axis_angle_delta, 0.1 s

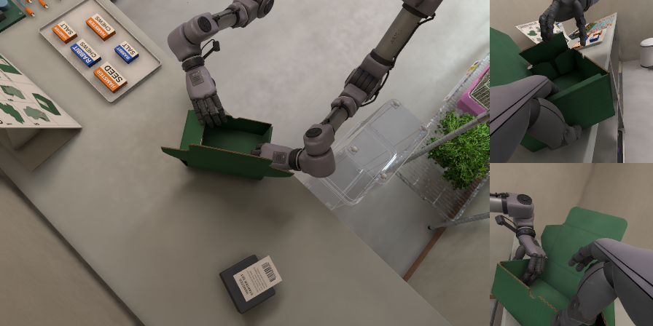R 583 -11 973, 8 61 -79, 55 63 55, 82, tips 15 -2 124, 25 95 126, 5 95 125, -15 96 122, -38 94 107. L 552 165 873, -11 -26 -96, -54 82 -17, 12, tips 16 -35 123, 22 -61 125, 5 -64 125, -12 -63 121, -32 -64 109. Base. Camera 975 252 1961, -31 -10 -95, -64 76 13

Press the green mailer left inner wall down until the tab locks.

right position: -1.5 2.1 -1.4; rotation: -0.12 -0.30 0.95 9.9; gripper: 8.2; thumb: 0.0 0.0 0.0; index: 0.0 0.0 0.0; middle: 0.0 0.0 0.0; ring: 0.0 0.0 0.0; little: 0.0 0.0 0.0
left position: -1.0 -0.2 -1.7; rotation: -0.34 0.94 0.08 2.9; gripper: 0.0; thumb: 0.0 -0.8 -0.2; index: -0.1 0.7 -0.2; middle: 0.0 0.1 0.0; ring: 0.0 0.1 0.0; little: -0.1 0.1 0.0
base: 0.0 0.0 0.0
